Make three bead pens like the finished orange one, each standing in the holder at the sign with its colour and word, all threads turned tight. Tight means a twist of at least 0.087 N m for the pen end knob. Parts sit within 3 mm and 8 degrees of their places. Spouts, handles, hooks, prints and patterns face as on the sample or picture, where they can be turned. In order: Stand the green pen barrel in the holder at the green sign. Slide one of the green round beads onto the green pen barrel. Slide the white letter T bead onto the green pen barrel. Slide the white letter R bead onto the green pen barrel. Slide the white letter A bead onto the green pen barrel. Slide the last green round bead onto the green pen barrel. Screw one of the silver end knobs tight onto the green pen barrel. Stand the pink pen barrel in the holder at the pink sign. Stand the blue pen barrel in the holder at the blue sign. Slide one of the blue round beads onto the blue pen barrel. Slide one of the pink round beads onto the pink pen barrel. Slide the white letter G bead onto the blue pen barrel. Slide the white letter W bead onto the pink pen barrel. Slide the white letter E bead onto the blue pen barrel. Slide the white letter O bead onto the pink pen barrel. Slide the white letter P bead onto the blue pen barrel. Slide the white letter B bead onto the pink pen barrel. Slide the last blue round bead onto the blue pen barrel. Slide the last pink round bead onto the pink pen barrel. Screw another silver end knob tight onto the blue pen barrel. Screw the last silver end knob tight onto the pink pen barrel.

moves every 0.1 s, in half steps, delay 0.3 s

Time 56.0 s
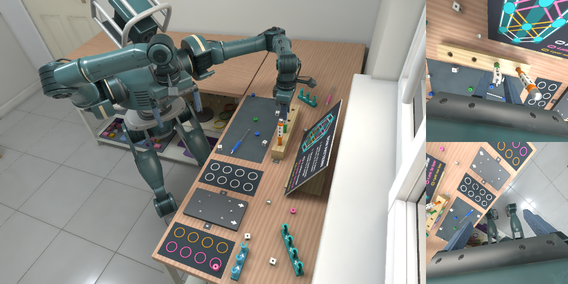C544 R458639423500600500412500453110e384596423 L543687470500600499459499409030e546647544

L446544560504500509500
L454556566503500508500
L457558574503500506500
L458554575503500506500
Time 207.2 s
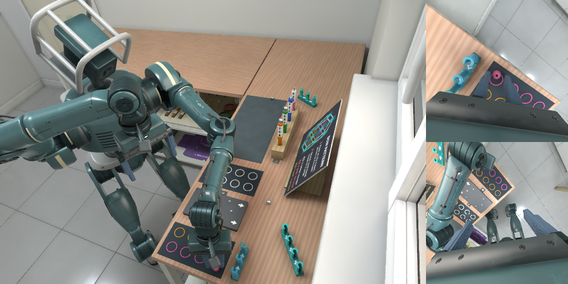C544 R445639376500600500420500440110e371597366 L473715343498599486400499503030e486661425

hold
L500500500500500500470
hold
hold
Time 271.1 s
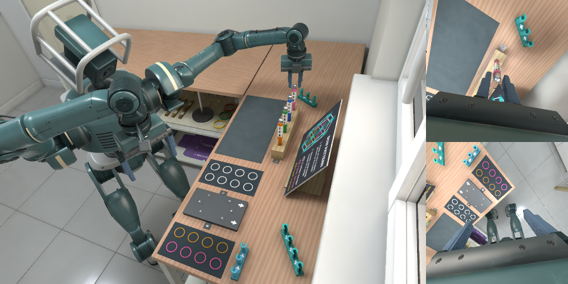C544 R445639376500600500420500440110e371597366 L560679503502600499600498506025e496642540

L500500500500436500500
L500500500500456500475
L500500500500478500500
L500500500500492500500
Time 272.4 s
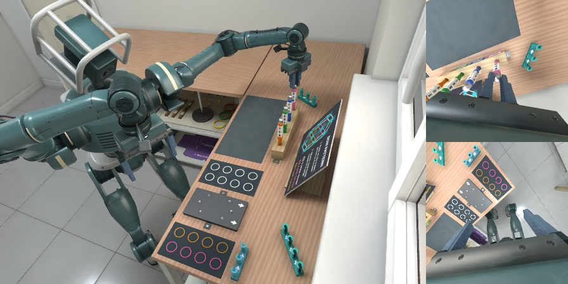C544 R445639376500600500420500440110e371597366 L560679503501600499594499534015e496643540

L501500498500612500500e504506497
L501500498500614500500
L501500498498614499500
L500500500498614499500
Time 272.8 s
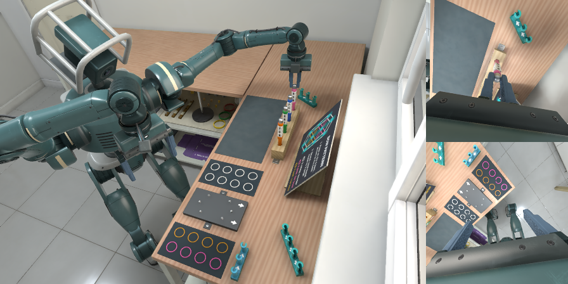C544 R445639377500600500420500440110e371597366 L560679503501600498588498453015e496643540

L500500500498612499500
L501500498498612499500
L499500497498612499500
L499500497498614499500
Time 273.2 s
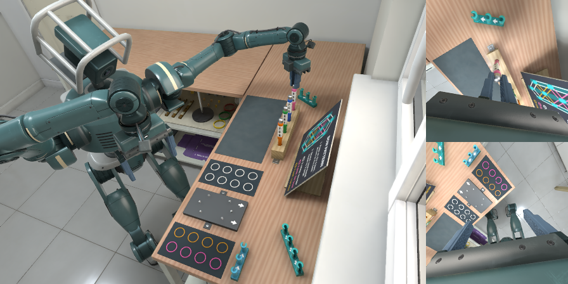C544 R445639377500600500420500440110e371597366 L560679503501600498534498406015e496643540

L498500499498614499500e503508499
L500500500497614501500
L501500498499614502500
L498500499500614500500
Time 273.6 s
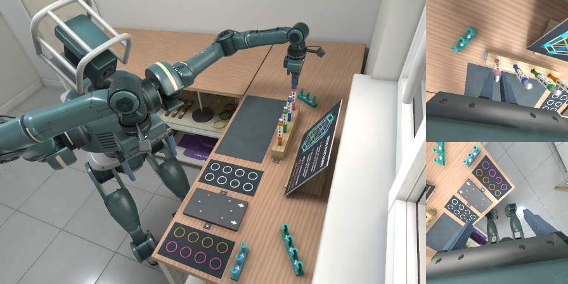C544 R445639377500600500420500440110e371598366 L560679503500600498444499417015e496643540

L498500499498612499500
L500500500497614501500
L500500500499614502500
L498500499500612500500
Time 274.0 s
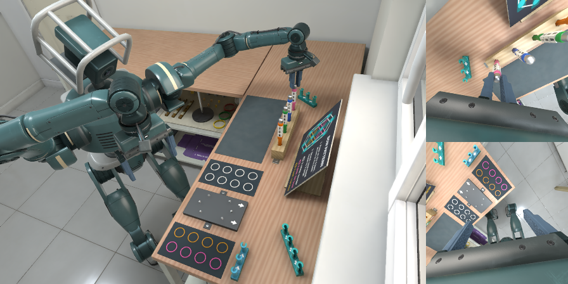C544 R445639376500600500420500440110e372598366 L560679503500600499401500487015e497643539

L498500499500612500500
L500500500499612502500
L500500500499614502500
L499500502500612500500
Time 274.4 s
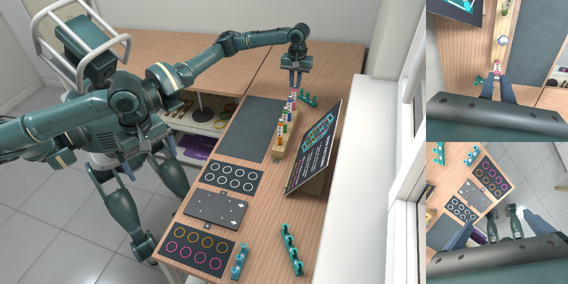C544 R445639376500600500420500440110e372598366 L560679503500600500424500565015e497643539

L499500502500600500500e499506502
L500500500500586500500
L500500500500564500500
L500500500500542500510
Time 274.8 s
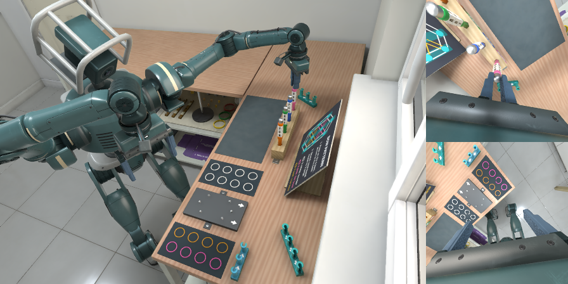C544 R445639376500600500420500440110e372598366 L560679503500600500496500600015e497643539

L500498500500522500500
hold
L500500500
L500500500500492500500
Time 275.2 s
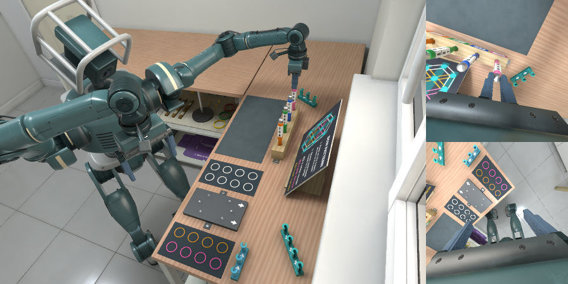C544 R445639376500600500420500440110e372598366 L560679503501600500537500593022e497643539

L500500500500452500500
L500500500500410500500
L500500500500392500500
L500500500501388503500
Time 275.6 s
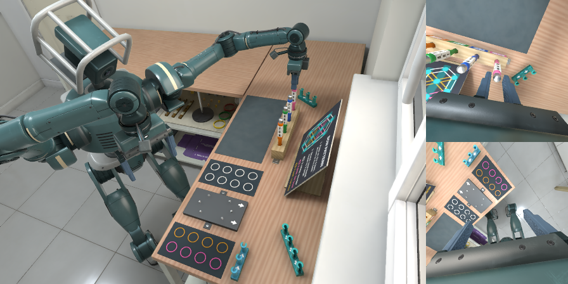C544 R445639376500600500420500440110e372598366 L560679503500600500533500594025e497643539

L500500500501386503500
L500502500500388500500
L500500500500386500500
L498500499500386500500e502506501
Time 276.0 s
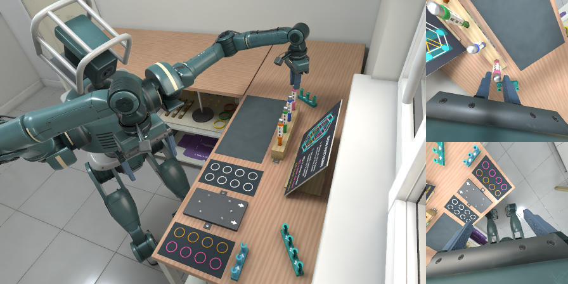C544 R445639377500600500420500440110e372598366 L560679503499600500456500590025e497643539

L498500499502388501500
L500500500502388501500
L500500500500386500500
L500500500500386500500
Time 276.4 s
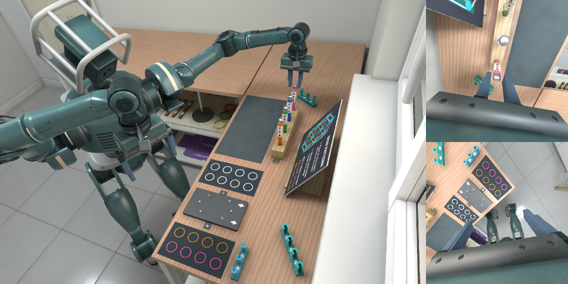C544 R445639377500600500420500440110e371597366 L560679503499600499404500526025e497644539

L500500500499388502500
L500500500499386502500
L500500500500386500500
L500500500500386500500
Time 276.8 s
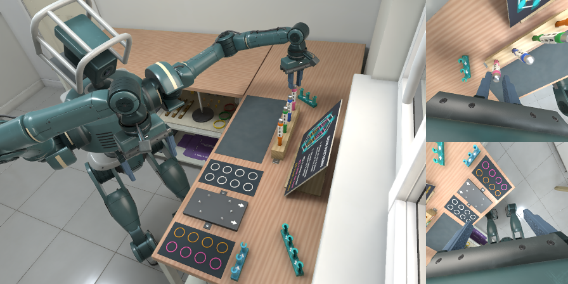C544 R445639377500600500420500440110e371597366 L560679503499600498416499446025e497643539

L500500500500386500500
L502500501502388501500e500506500
L502500501501386503500
L501500498499386502500
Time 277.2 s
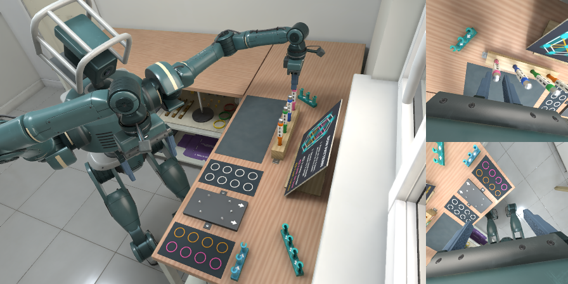C544 R445639376500600500420500440110e371597366 L560679503500600497484497401025e496642540

L500500500500386500500
L500500500500388500500
L500500500500388500500
L500500500500386500500
